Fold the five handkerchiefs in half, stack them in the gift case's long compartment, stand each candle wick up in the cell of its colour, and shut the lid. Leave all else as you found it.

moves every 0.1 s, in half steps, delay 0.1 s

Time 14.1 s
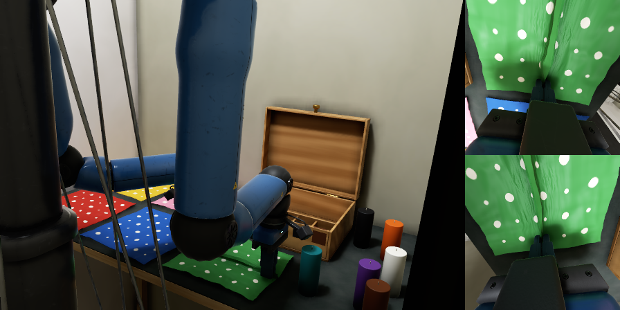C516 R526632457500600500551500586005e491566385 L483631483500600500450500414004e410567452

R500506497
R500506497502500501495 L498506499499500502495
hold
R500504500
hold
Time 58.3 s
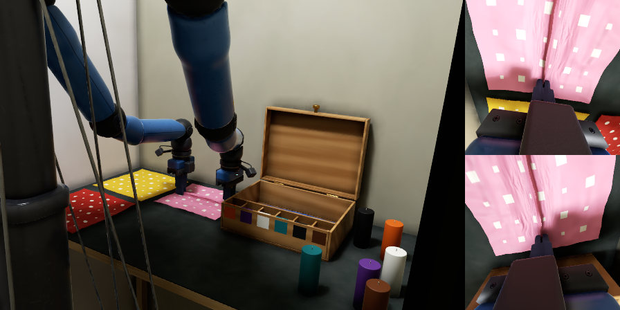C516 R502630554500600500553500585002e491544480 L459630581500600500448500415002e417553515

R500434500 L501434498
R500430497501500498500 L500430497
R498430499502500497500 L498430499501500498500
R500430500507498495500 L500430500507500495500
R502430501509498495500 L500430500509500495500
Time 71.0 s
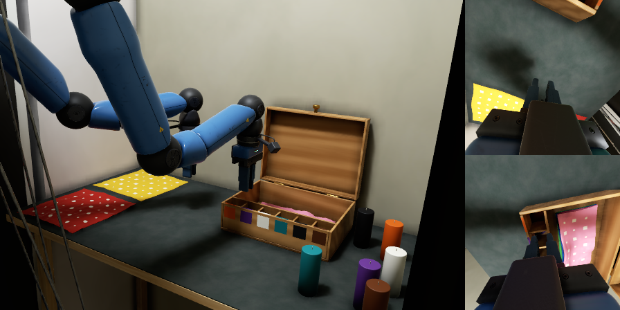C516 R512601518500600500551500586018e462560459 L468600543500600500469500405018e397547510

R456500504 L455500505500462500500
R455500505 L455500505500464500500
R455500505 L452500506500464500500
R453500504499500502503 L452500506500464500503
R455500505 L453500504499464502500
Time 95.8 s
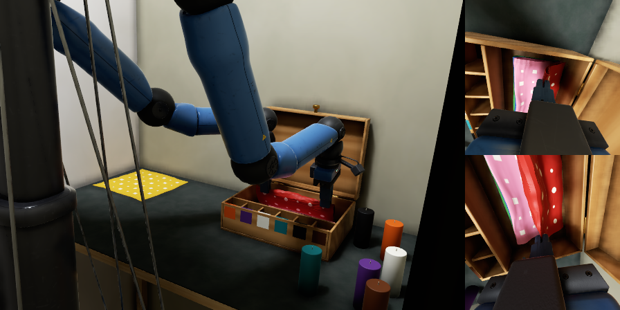C516 R571611515509598515550483585002e513558447 L529611540509599515550483585002e452541499

R487524477488500506500 L487524477491500505500
R487526477489500507500 L487524477489500507500
R487526477491500505500 L487524477489500507500
R486526476491500505500 L486526476491500505500
R486522479491500505500 L486524479491500505500
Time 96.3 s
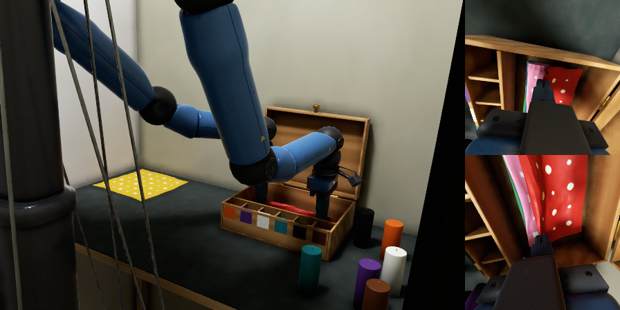C516 R567618509503600505551494586002e512559446 L526618533503600505551494586002e453540499

R488518483491500505500 L488518483492500504500
R492514488 L492512488495500503500
R497506495497500500500 L495508493
hold
hold
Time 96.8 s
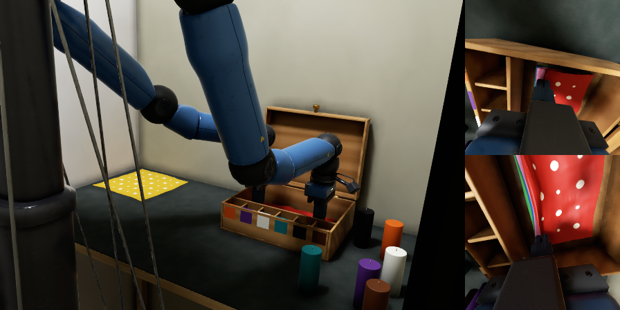C516 R565622506501600500551500586002e512559446 L524622530500600500551500586002e454539499

R500500500500500500516 L500498500500500500516
hold
hold
hold
hold
hold
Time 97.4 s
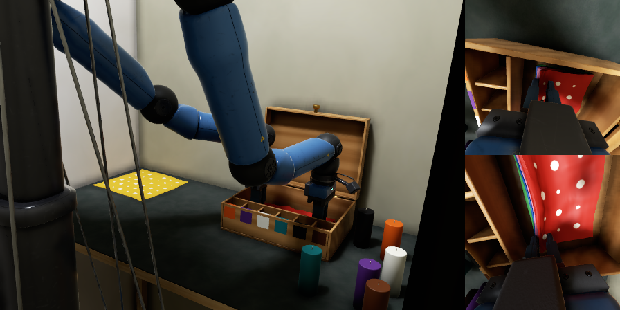C516 R565622506501600500551500586018e512559446 L524622530500600500551500586018e454539499

R498498499
R498498496 L500500497
R498500496 L498500496
R498500496 L497500495
R497500495 L497498495
R497496495 L497496495
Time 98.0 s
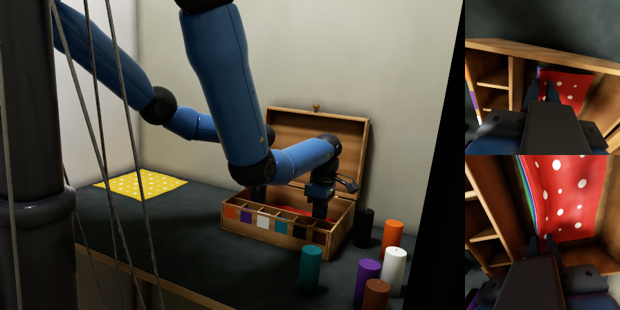C516 R565622505501600500551500586018e511559445 L523622529500600500551500586018e454540498

R497490495 L497492495
R498478499 L497478498
R500462500 L502462501
R502442504 L500444503
R502432504 L500434503
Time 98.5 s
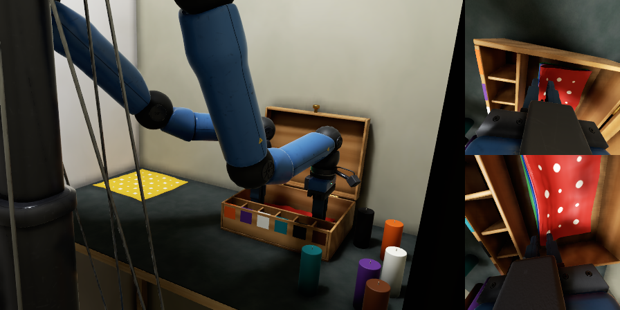C516 R565616504501600500551500586018e511560445 L523616529500600500551500586018e451542497

R500438503 L500438503
R498450499 L500448500
R500462500 L500460500
R500472500 L500472500
R500484500 L500486500
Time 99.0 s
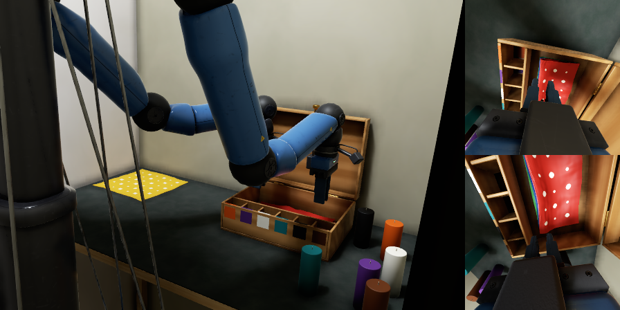C516 R565601505501600500551500586018e512559446 L523601529500600500551500586018e450543497

L500496500
hold
hold
B500501500
B501507502
B502520505
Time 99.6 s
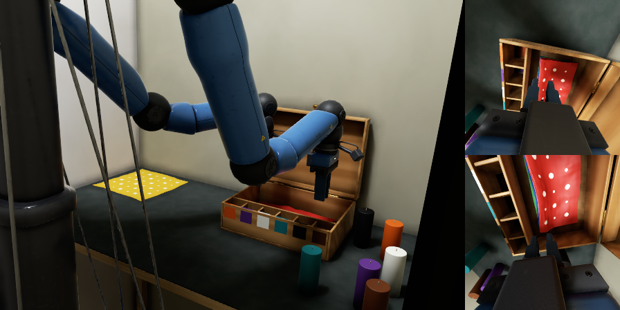C516 R565600505500600500551500586018e512559446 L523600529500600500551500586018e450543497

B503534507
B503546510
B504554512
B504559513
R497498500500500500500 B505559513
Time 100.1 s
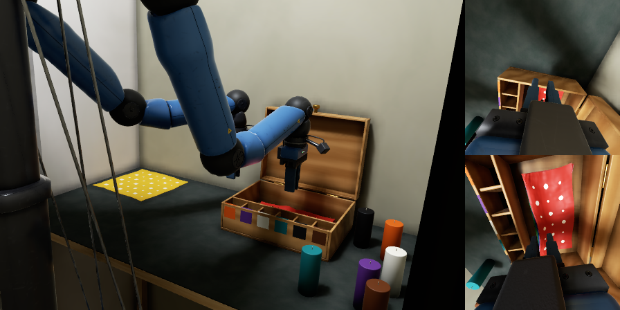C516 R543600523500600500548500588018e496559460 L500600546500600500548500588018e432543509

B504555512
B504548511
B503539509
B502527506
B501514503
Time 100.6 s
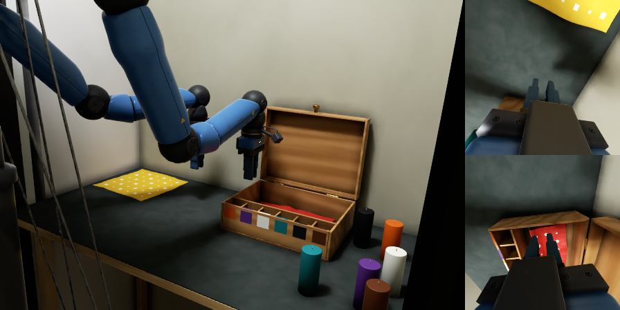C516 R516600543501600500544500590018e470559479 L472600564500600500544500590018e404543525

hold
hold
hold
hold
hold
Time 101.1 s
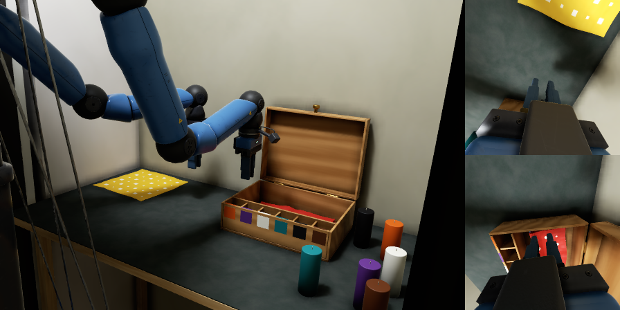C516 R515601543500600500544500590018e467559481 L472600564499600500544500590018e401543527

R493496502
hold
hold
hold
R500500500 L499500502
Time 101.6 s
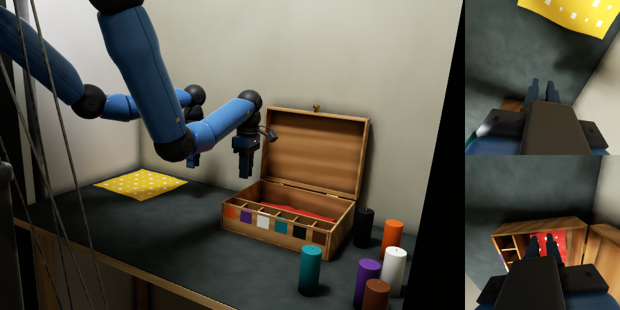C516 R514600544500600500544500590018e467559482 L471600565500600500543500590018e400543527

R481500511 L480500512
R459498523500502500504 L459500526500502500504
R435498537500504500500 L438500540500504500500
R420500546500504500507 L422500550500504500507
R416500548500504500500 L418502552500504500500
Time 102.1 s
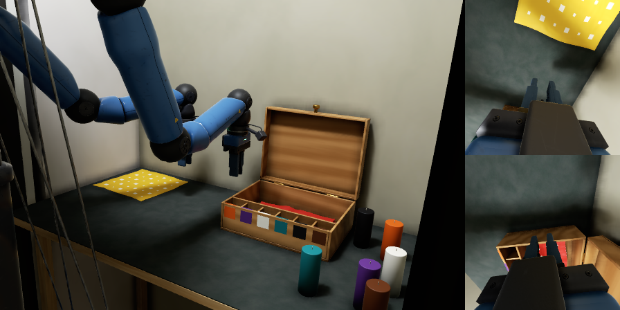C516 R504600550500600500545500589018e464559483 L461600572500600500545500589025e395547528

R419502548500504500506 L421502552500506500503
R422502548500506500500 L425502553500506500500
R424502544502506501503 L426502551500504500503
R424504544502504501500 L427502550500504500500
R425504543500504500503 L429504548500504503503
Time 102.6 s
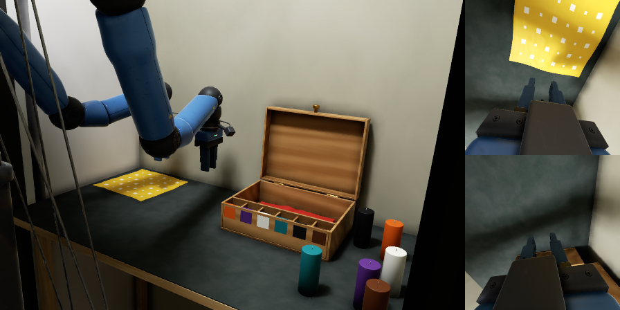C516 R482601563500600500550500587031e457558488 L439601586500600500549500587031e383553531

R428504543500504500500 L433504549502504501500
R428504543502504501503 L434506547500506500500
R429506541500504503500 L436506546500506500500
R432506541500504503500 L438508546500504500505
R435512540500504500500 L441512545
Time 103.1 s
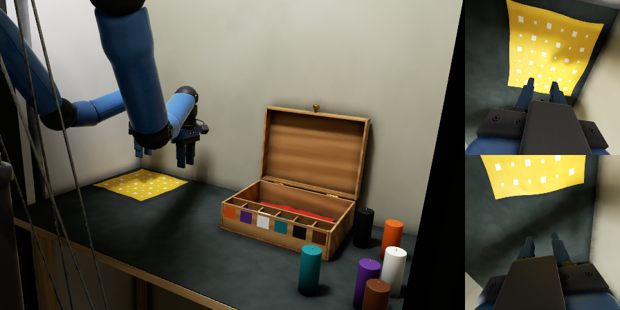C516 R461603575500600500553500585037e451555496 L420602600500600500553500584039e374554535

R435520540500502500504 L442520544502502501500
R438536540 L445536541
R445550538 L451550540500500500503
R458548530 L461548533500500500500
R470536522 L473536522
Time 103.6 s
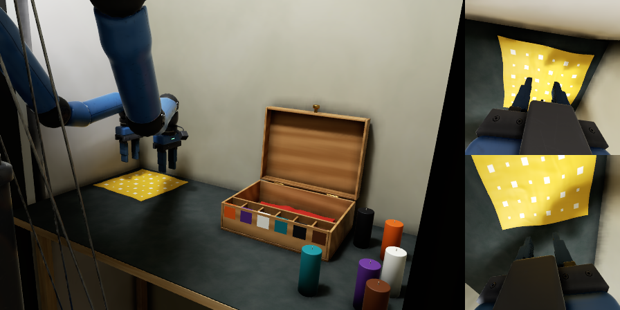C516 R445612586500600499554501584041e445549505 L406612611500600500554500584042e369554540

R484518510 L487518510
hold
R501498498
hold
R500500500 L500500500
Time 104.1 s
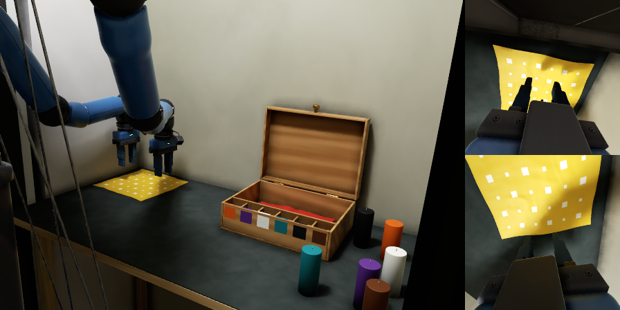C516 R442616588500600500554500584041e443546509 L403616613500600500555500584042e368553541

R499504502 L499506502
R499508502500502500500 L498510503
R499510502 L498510503
R500510500 L497508500
R500510500 L497510500
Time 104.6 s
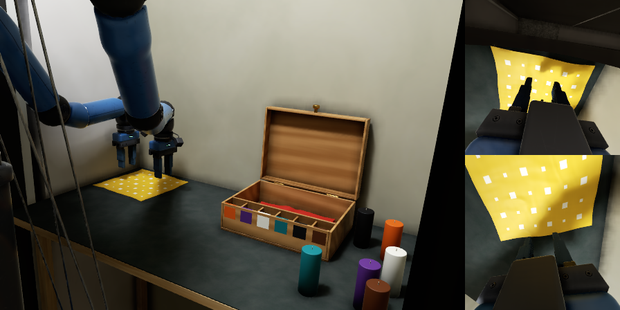C516 R442618588500600500555500584041e443546509 L403618614500600500554500584042e368553542

R500510500 L499510502
R499510502 L499510502
R499510502 L499510502500502500500
R499510502 L498510503
R499510502 L498510503
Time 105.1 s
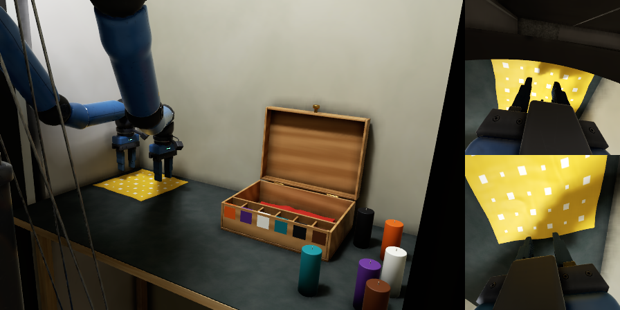C516 R442621588500600500555500584041e443545510 L402621614500600500555500583042e368552542

R500510500 L497510500
R500508500 L497508500
R500510500501502498500 L499510502
R499510502 L498510503
R497510500 L498510503
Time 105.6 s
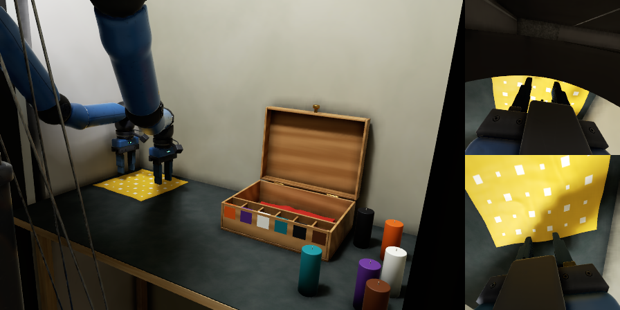C516 R442624589500600500556500583041e443544511 L401624615500600500555500583042e368552543

R499510502 L498510503
R500510500 L499510502
R500510500 L499508502
R499510502 L497508500
R499508502 L498510503
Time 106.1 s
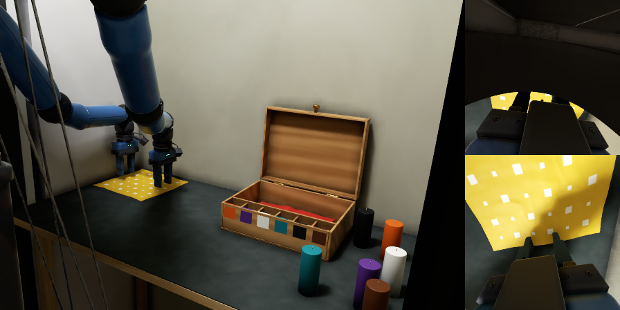C516 R441627589500600500556500583041e442543513 L401626616500600500555500583042e368551544

R499508502 L498510503
R499510502 L496510502
R500510500 L497510500
R499510502 L499510502
L499506502
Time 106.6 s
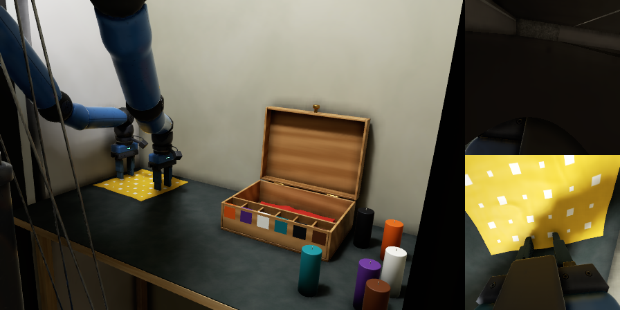C516 R441630589500600500556500583041e442541515 L400630616500600500555500583042e368550546

R498502499 L499502502500502500500
hold
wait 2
R500500500
R500504500 L501502498
R500506500 L500504500
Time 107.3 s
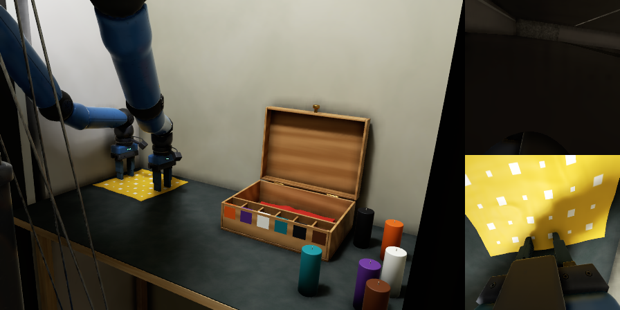C516 R441630589500600500556500583041e442540516 L400630617500600500556500583042e368550546

R501506498 L500502500
R502504501
R500504500500502500495 L500502497500500500495
R500504500 L498504499
R500504500502500501495 L500504500
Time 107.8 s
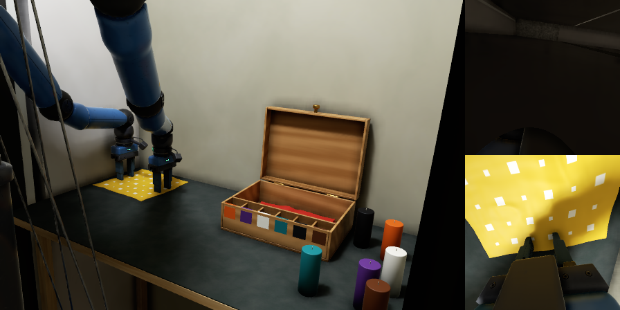C516 R441632589500600500556500583041e442538517 L400631616500600500556500583042e368550546

L502502501500500500504
R500506500500500500500 L502502501
L500504500
R500504500500500500493 L500504500500500500494
hold
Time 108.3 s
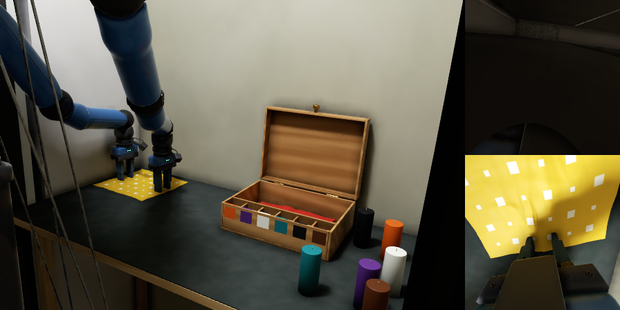C516 R441632589500600500556500583037e442538518 L400631616500600500556500583036e369550547

hold
R500506500500500500504
L500506500
hold
R501506498502500501495 L500504500500500500494
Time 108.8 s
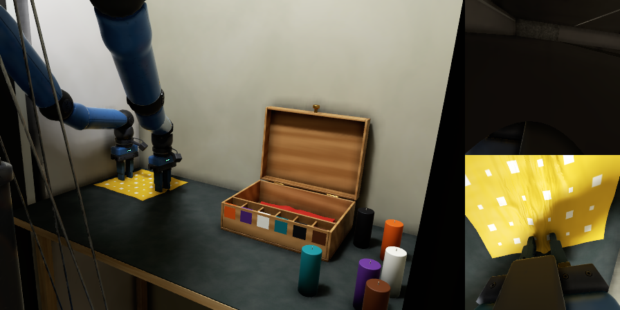C516 R441632590500600500556500583030e442537518 L400631616500600500556500583031e369549547

hold
R501506498500500500500
hold
hold
L499506502
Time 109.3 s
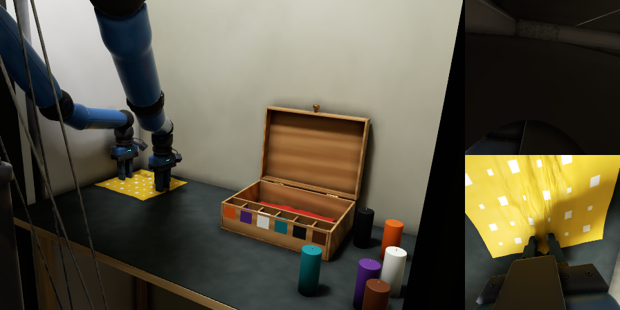C516 R441632589500600500556500583026e442538517 L400631616500600500556500583025e369550547

R500506500500500500494 L500506500500500500495
hold
R500506500500500500494 L500504500500500500494
hold
R501506498500500500495 L500506500500500500495
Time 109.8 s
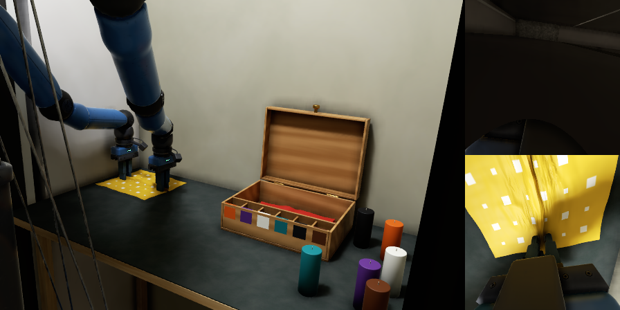C516 R441632589500600500556500583015e442538518 L400631616500600501556500583015e369550546

hold
R501506498500500500497 L500506500500500500497
hold
R500506500500500500495 L499504502500500500495
hold
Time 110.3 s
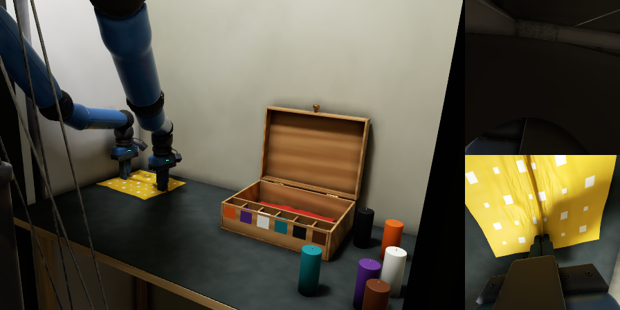C516 R441632589500600500556500583006e442538518 L400631616500600501556499583006e369550546

L500506500
hold
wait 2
R501490498 L500490500497498500500
R501472498 L500474500
R503452500500498500500 L502452501
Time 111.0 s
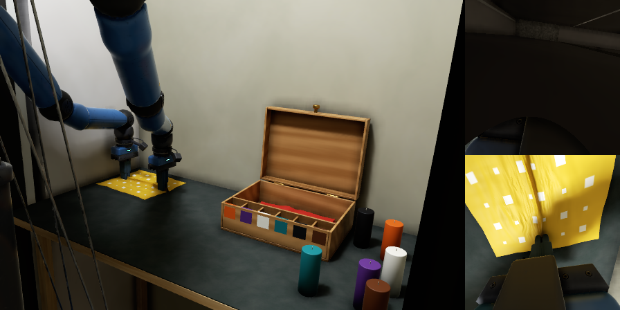C516 R441631589500600500556500583002e442540516 L400631616500600500556500583002e368550546

R502436497 L502434497
R504430495501498498500 L504428495501498498500
R507430495504498498500 L505430494502498497500
R509430495505498497500 L508432493505498497500
R515432494507496495500 L513434490507498495500
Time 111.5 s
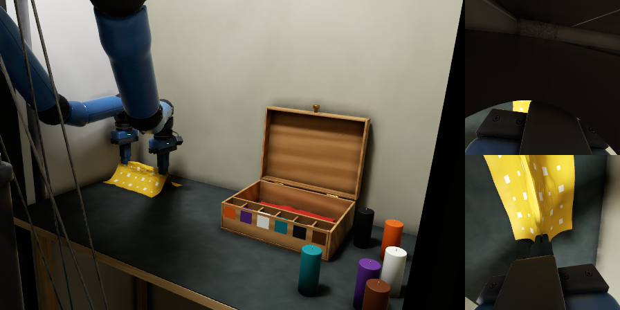C516 R442614589501600502555497584002e443547508 L401614616501600501555498584002e367553543

R520434491508496493500 L517434488509496495500
R523436490509496495500 L518436484509496495500
R528438487511496493500 L523438480511496493500
R534438483512496492500 L529438477512496492500
R539442483515496491500 L534442473513494493500
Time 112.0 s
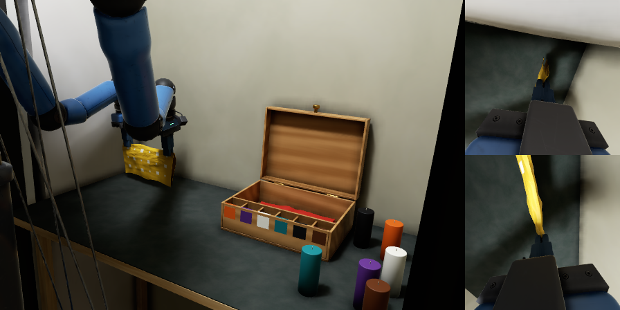C516 R448596587506599511551487585002e444552501 L406596612507599510551488585002e366556537

R545448479515494491500 L538446471513494493500
R547456476512494492500 L542458470513496493500
R548466474509496495500 L545466469511496493500
R551476474507496495500 L547476466507494495500
R555482472505494497500 L550482466504494498500
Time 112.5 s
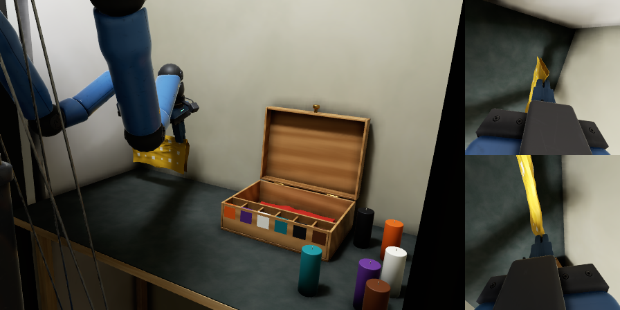C516 R460582580512596524546473585002e447557493 L417582604513597523546474585002e368558530

R559486470504496498500 L554486464504496498500
R561488472502496497500 L557486464504496498500
R551492474502496497500 L549492467504496498500
R538496481 L536496477
R520500491501500498500 L517500488
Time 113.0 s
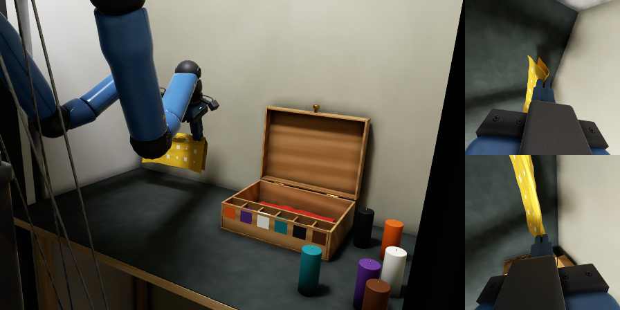C516 R475578573513595528541469586002e452559487 L431578594513595527542470586002e374558527

R504500498 L504500498
hold
hold
hold
hold
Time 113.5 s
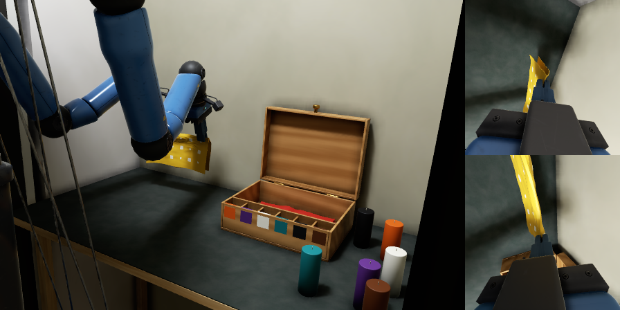C516 R478578572514595528541469585002e452560486 L433578593514595527541470586002e375558526

hold
B500499500
B499494500
B498486499
B497478497
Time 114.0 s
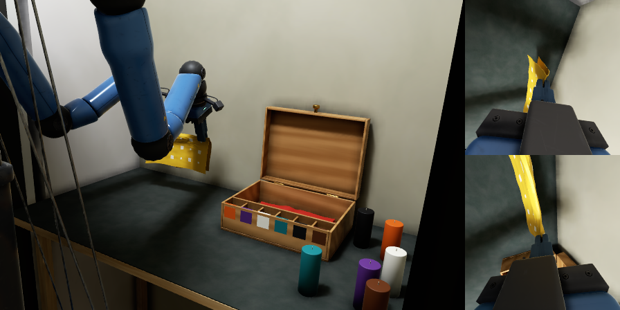C516 R478578571514595528541469585002e453560486 L434579593514595527541470586002e376558526

B496472496
B495466496
B494460496
B494455495
B493452494
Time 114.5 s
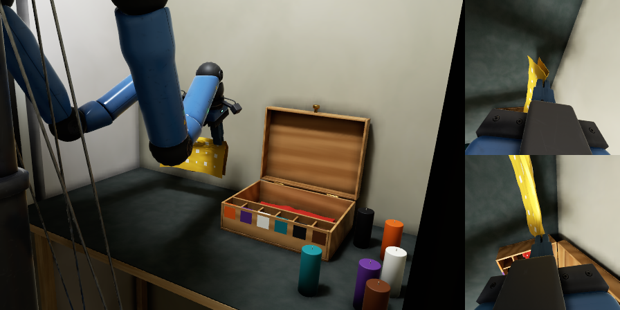C516 R494578561514595528543469585002e467560475 L450578582514595527543470585002e390558516

B493449494
B493446494
B492445493
B492445493
B492445493
